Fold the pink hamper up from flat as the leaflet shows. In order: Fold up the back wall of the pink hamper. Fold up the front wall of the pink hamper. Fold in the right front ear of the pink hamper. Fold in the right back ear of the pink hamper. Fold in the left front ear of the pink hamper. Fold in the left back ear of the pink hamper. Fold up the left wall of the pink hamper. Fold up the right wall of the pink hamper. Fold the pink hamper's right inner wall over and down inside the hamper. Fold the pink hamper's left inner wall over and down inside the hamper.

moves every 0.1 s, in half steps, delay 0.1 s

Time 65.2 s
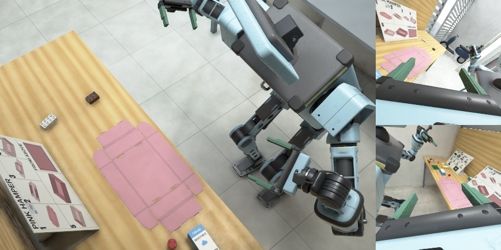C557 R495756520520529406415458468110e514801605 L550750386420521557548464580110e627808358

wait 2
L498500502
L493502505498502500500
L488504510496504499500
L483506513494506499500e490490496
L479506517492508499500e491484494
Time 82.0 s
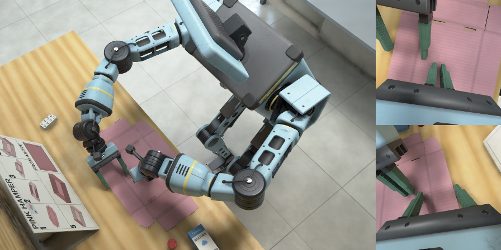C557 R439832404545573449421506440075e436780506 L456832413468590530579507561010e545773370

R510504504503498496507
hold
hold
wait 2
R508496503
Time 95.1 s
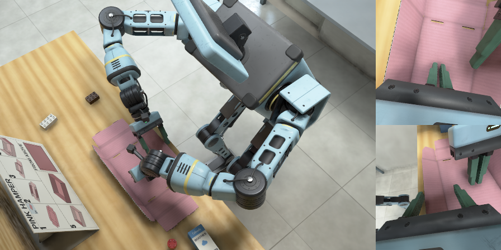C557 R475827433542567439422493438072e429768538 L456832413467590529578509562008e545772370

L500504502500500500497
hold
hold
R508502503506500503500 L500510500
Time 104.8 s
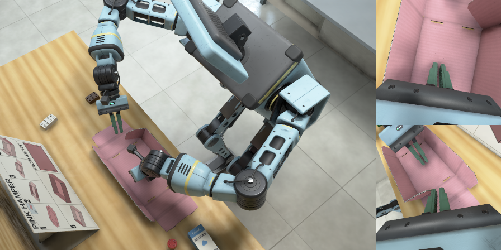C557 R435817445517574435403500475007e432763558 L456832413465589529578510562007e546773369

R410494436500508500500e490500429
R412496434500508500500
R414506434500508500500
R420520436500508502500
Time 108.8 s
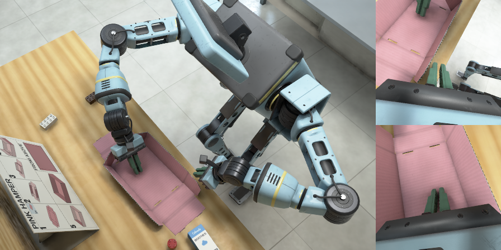C557 R457832413530581449422489438007e433768515 L508824408444576535554501584007e609773358

L449506443
L432490450500500500500
L426486471
L430484496
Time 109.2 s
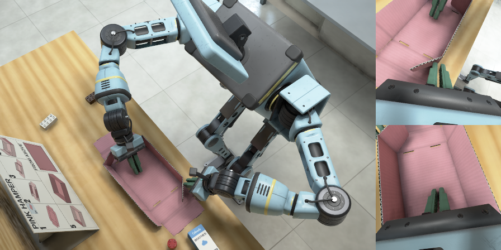C557 R456832412529581449422489438006e433769515 L497825399443575535552499585007e603774357

L440488516
L444494533
L452500543
R498502498500500500500 L512502488500500500500
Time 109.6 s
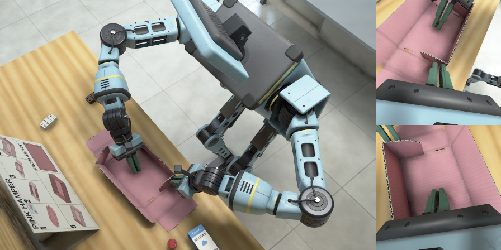C557 R455832413529582450422489438006e433768516 L487824401444575535552500585008e591773356

L527500472
hold
hold
hold
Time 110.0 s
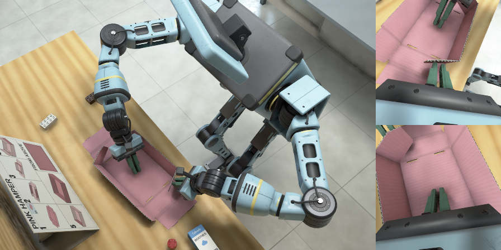C557 R455832413529582450422489438007e433768516 L489824399444575535553500585007e593774356

hold
hold
R500504500
R500508500 L498500502500498500500
R500512500 L493498507500484500500
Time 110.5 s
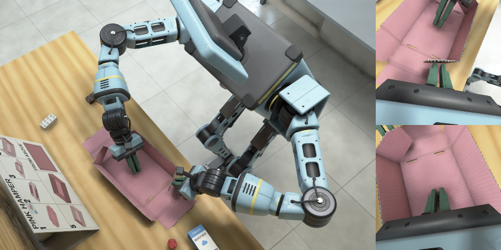C557 R455832413529581450422489438007e433768516 L489824399444575535552500585007e593774356

R500516500 L483496513502474502500
L475494516502480502500e476488500
L467496517e464490500
R500516500 L462500520e457496501
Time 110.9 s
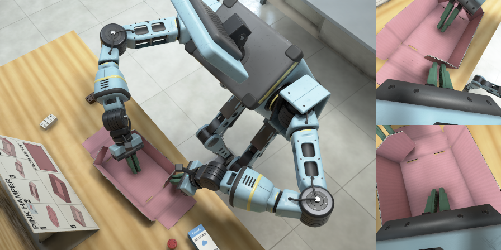C557 R455832413529581449422489438007e433769516 L487823402439575528541499591007e590772356

L465506528e455500502
L472508536e459502503
L481512537e467504502
L490508523
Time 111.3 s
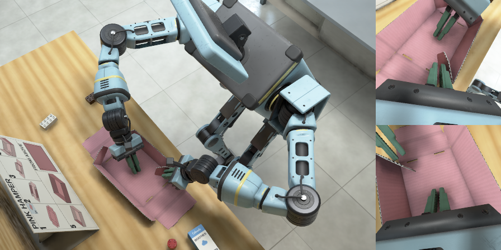C557 R455832413529581449422489438007e433769516 L480824407439575527540500591007e580772357

hold
L498502500
hold
L501500494
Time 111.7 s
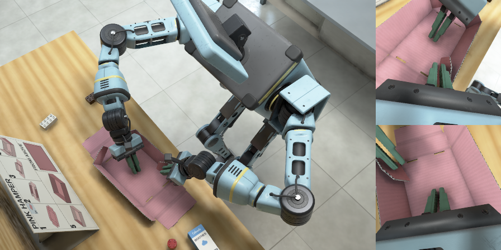C557 R455832413529581449422489438007e433769516 L478824411439575527540500591007e578772357

L513492472500498500500
L525480449500494500500
L529470436500494500500
L520466430500494500500
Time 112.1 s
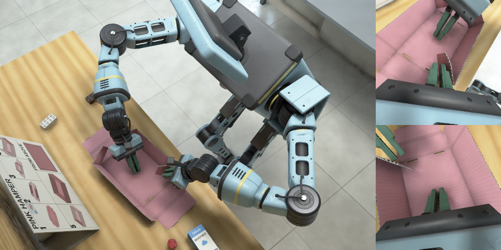C557 R455832413529581449422489438007e433769516 L481822405439575526538500592007e583772357

L485472422500494500500e520486499
L449484418500494500500e480492501
L431492419500494500500e455496502
L429494419500492500500
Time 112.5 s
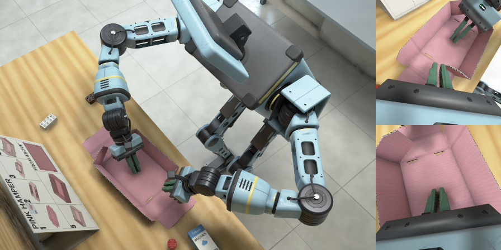C557 R455832413529581449422489438007e433769516 L479816389437574523534500594007e587770356

L427494418500492500500
L426502420500494500500
L428516425500494500500
L436532434500492500500
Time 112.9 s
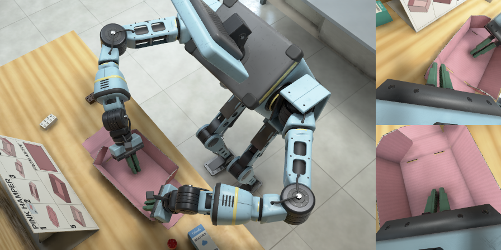C557 R455832413529581449422489438007e433769516 L463815372436574521530499595007e575771358

L460550459498492500500
L488558486498494500500
L519540509e523504494
L541512523500498502500
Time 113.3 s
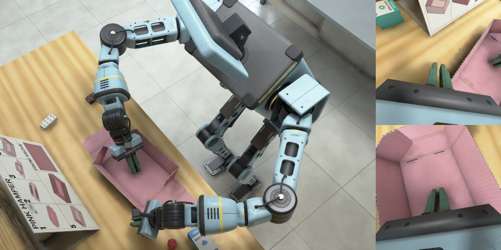C557 R455832413529581449422489438007e433769516 L455824363436575518526499597007e566777360

L550496529
L551496535
L544494548
L532486560
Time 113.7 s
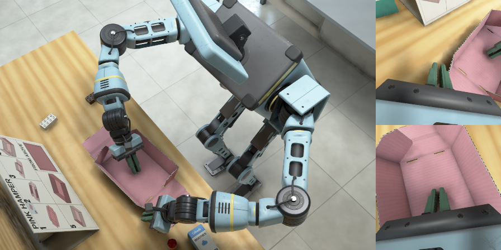C557 R455832413529581449422489438007e433769516 L465825369435574517525500597007e577774357

L509488566
L487492567e477480504
L466498559e454486508
L453504547
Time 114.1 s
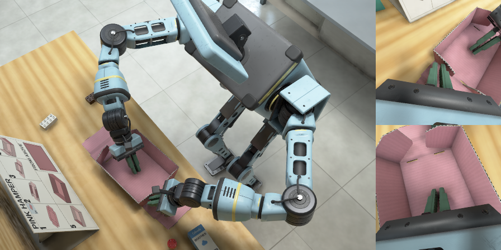C557 R455832413529581449422489438007e433769516 L467823383435574516525500597007e578771357

L454512529
L461512514
L477510504
hold
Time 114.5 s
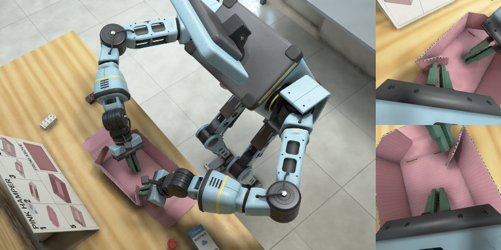C557 R455832413529581449422489438007e433769516 L459824390435574517525500597007e567771360

hold
hold
hold
hold
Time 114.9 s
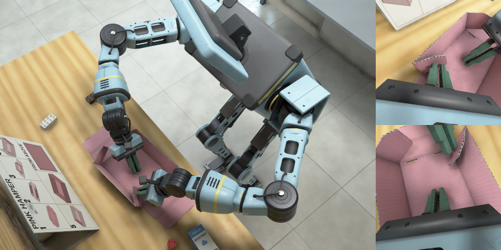C557 R455832413529581449422489438007e433769516 L458824390435574517525500597007e566772360

L498504498
hold
hold
hold
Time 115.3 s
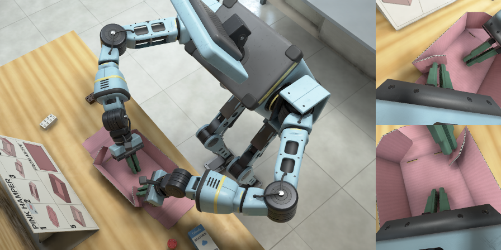C557 R455832413529581449422489438007e433769516 L458825390435574517525500597007e566772360

hold
R500518500 L514494490500484500500
R500520500 L532486481500468500500
R500522500 L540480466500460500500
R500524500 L540480456500460500500
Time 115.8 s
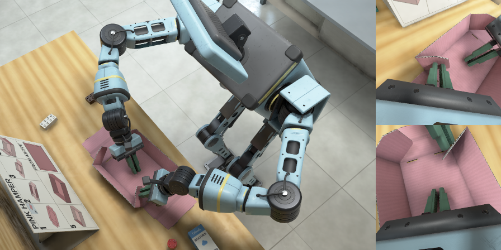C557 R455832413529581449422489438007e433769516 L461823388434574509514500599007e570770359

L541486452500462500500e540490493
L547494453502462500500e539492495
L553500460502460498500
L560506470500460498500
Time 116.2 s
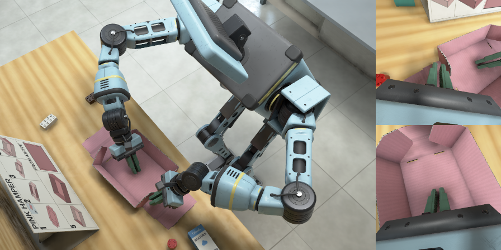C557 R455832413529581449422489438007e432769516 L471820379433574490484500599007e579768357

L563510478500462500500
L562510480500462500500
L562514482500462498500
L562518482500460498500e523504498
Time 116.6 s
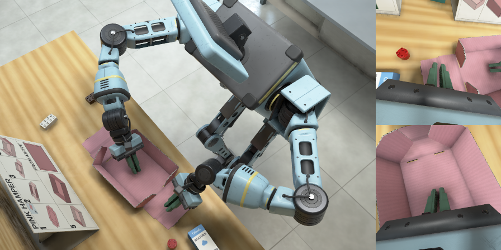C557 R455832413529581449422489438007e433769516 L485821373439574471457499590007e587770356

L553528477500462500500e512506500
L541536475500464500500
L525536482500474498500
L512528490500486498500
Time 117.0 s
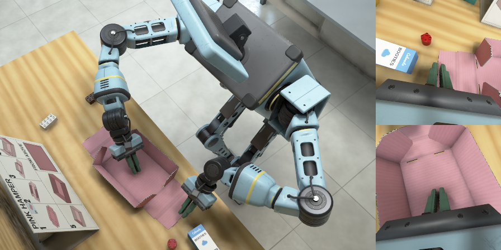C557 R455832413529581449422489438007e432769516 L496826369450574456433499574007e590772356

L503520494
L498514498500498500500
L498512500
L498512498
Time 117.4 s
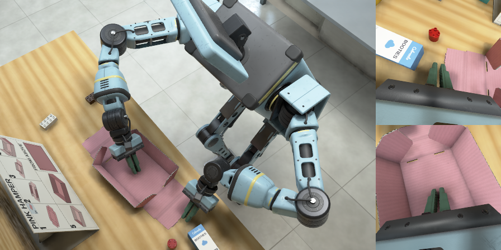C557 R455832413529581449422489438007e432769516 L498830368453574452428500570007e589775356

L498510498
L498510498
L498512500
L498512500
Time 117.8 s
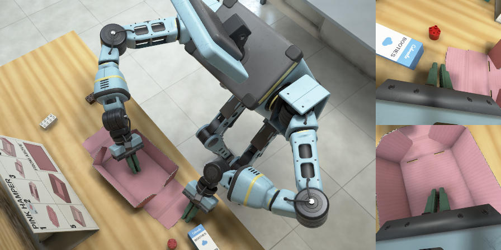C557 R455832413529581449422489438007e432769516 L498832368453574452428500570007e589776356

hold
hold
R500530500 L493512503
R500534500 L488510508
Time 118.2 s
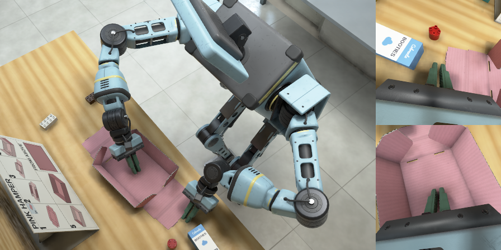C557 R455832413529581448422488438007e432769516 L498832368453574451428500570007e589776356

R500534498 L484508511
R503534496 L483506513
L484506511
L484504509
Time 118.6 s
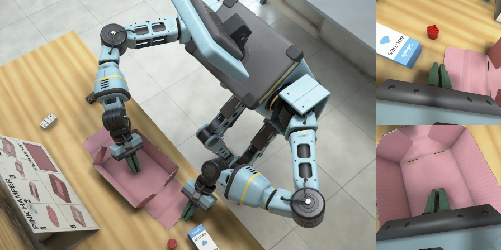C557 R455832413529581448422488438007e432769516 L497832369454574450427501569004e586776356

L486504510
hold
hold
L486496510
L486486510
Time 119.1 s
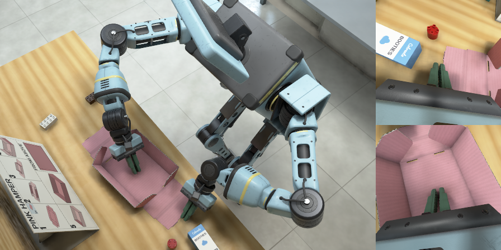C557 R455832413529581449422488438007e432769516 L497832369455574450427502568004e586776356

L484474511e498484500
L484470511e491478503
L481468515
L479470517
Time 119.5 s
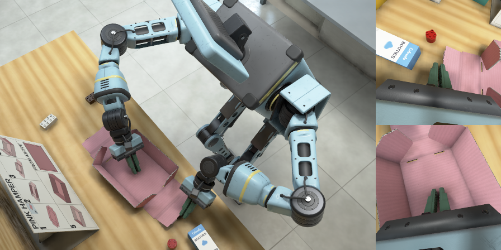C557 R455832413529581449422488438007e433769516 L496827370455574451427501569005e585773356

L477474518
L474478520
L479488515
hold
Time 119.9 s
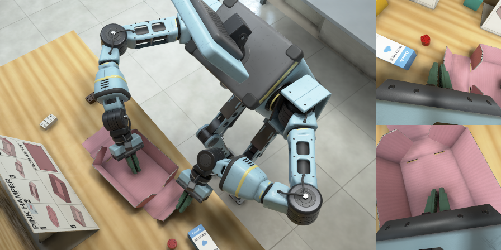C557 R455832413529581448422488438007e433769516 L493820373454574451428501569006e582770357

hold
hold
L506526489
L518546477
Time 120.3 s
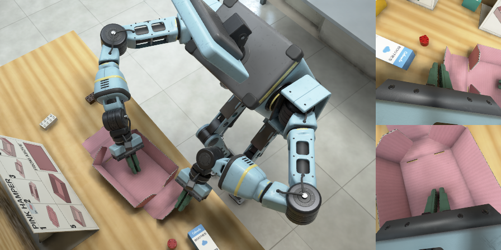C557 R455832413529581448422488438007e433769516 L493820373453574451428500569006e581770357

L523552473
L518546479
L508534487
L501524494
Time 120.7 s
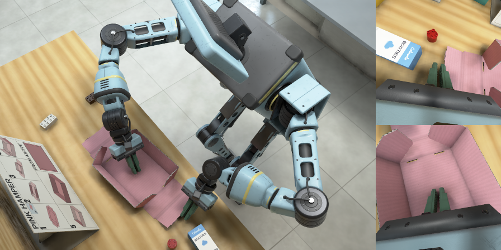C557 R455832413529581448422489438007e433769516 L498829368453574452428500570007e588775356

L493512503e490498500
L489502506
L487486506
L484470509
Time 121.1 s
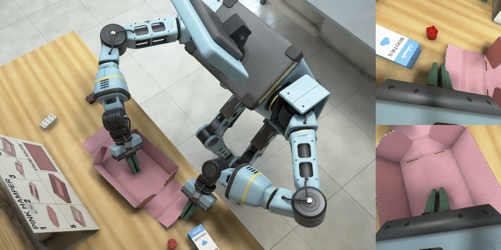C557 R455832413529581448422489438007e432769516 L497831369453574452428500570006e587775356

L479462515
L474460520
L467464527
L463474528e454480506
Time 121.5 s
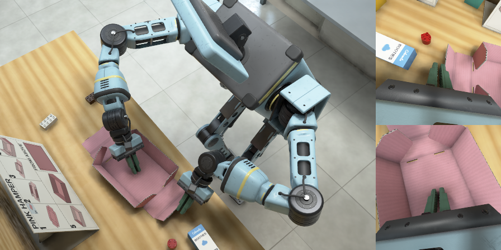C557 R455832413529581448422488438007e432769516 L493822373453574452428500570007e583772357

L473500516
L484522501500502500500
L488532498500516500500
L486528502500530502500
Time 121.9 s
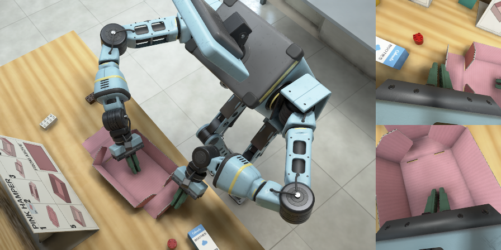C557 R455832413529581448422488438007e433769516 L489822376452574453430500571007e577770358

L490526500500536502500
L492534497500538500500
L496538497500540498500
L496520497500538500500e539500499
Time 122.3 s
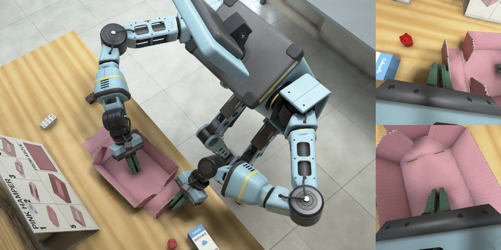C557 R455832413529581448422488438007e433769516 L487827376441573467451500587007e584773357

L502514500500538500500e541496499
L504512503500538502500e538494501
L505510505500538502500e540498501
L507502507500538500500e534490502
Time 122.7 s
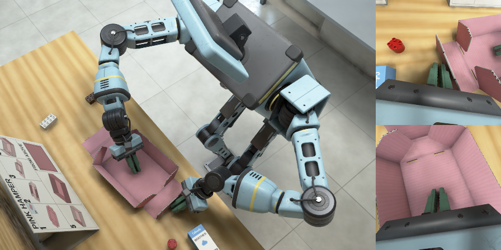C557 R455832413529581448422489438007e432769516 L488830377433572484476500597007e593773356

L505480509500538500500
L502458513502538502500
L484442522502538502500
L464436532500534502500
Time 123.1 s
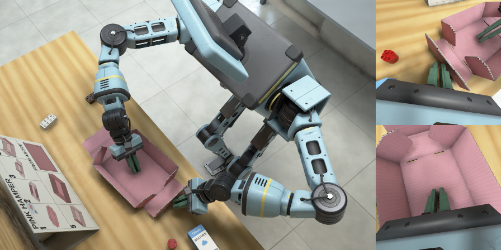C557 R455832413529581448422489438007e432769516 L489823379430571503504499600007e600770357

L443444549500522502500
L433460560e420468503
L430482565e412474505
L437498558e415486510
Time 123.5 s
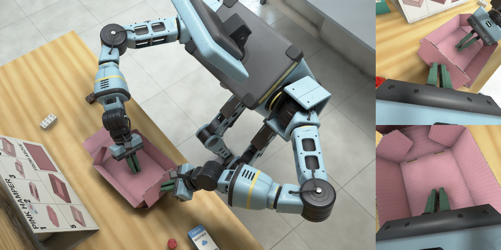C557 R455832413529581448422489438007e433769516 L477812391430571512518500598007e589763357

L460508534
L489506504
L525502470
L552504444
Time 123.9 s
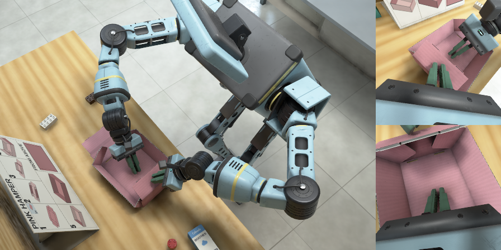C557 R455832413529581448422489438007e432769516 L472812396430571512518500598007e578761358

L567520430
L567534430e585522498
L562534434500500498500e579518503
L555522440e566514507
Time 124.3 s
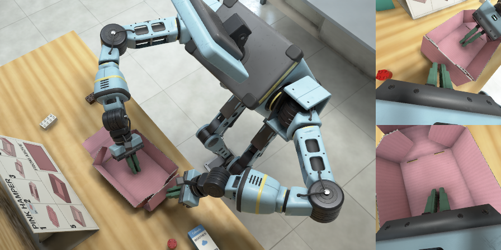C557 R455832413529581448422489438007e433769516 L486816383430571512517500598007e595765357

L533512463
L509504485
hold
hold
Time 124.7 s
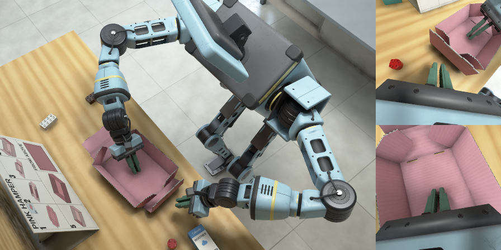C557 R455832413529581448422488438007e433769516 L492817377430571513518500598007e605767358

hold
hold
hold
L497504495
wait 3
R502510498502516498500 L498476500498508498500
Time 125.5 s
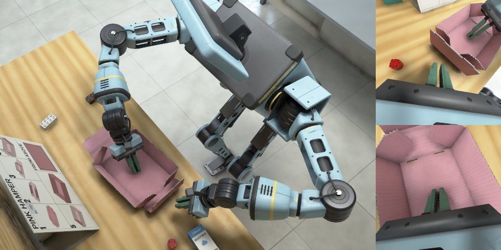C557 R455832413529581448422489438007e433769516 L491818377431571512517500598007e605767358

R500484500500532498500 L495452505496516497500
R490458512496538497500 L485438518494520497500
R473438528494540497500 L474440534492520497500
R460442542497540495500 L457460549493520495500
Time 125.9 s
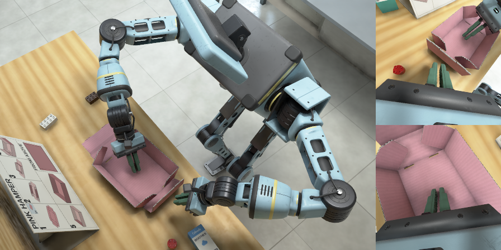C557 R454828413520580443412489454007e433762519 L490809378433572517527502596007e603764358

R453452547497538495500e505440556 L444484555495520495500e423472501
R449460548496538497500e504456560 L437502558494520497500e416478504
R449464550496538497500e499486565 L437510558494518497500e414484506
R448472556499540496500e497498564 L437518558494518497500e413492511
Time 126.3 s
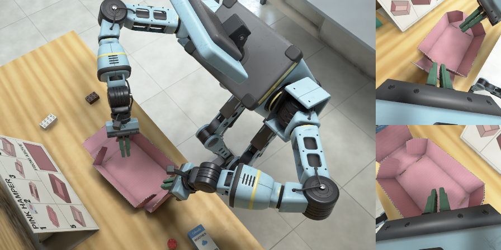C557 R444817423504578437402490482007e433750531 L479804389438575523541505591007e588758358

R445480558499540496500e497508564 L438522556494520497500
R444492557497538495500e497520562 L440530553494520497500
R442500557496538497500e498524557 L441534551494518497500
R442506557496538497500e501518551 L446546543494518497500
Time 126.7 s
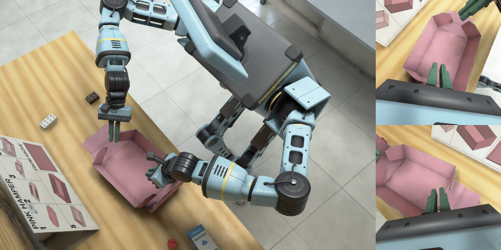C557 R432812435487576436401493511007e433752546 L466809402444578529554508584007e569758361

R444512557496538497500e504514549 L451558536494520497500
R445518558499540496500e503520541 L457570527494520497500
R444520555499540496500e503518539 L462572520494518497500
R446526554496538497500e503522531 L474560512
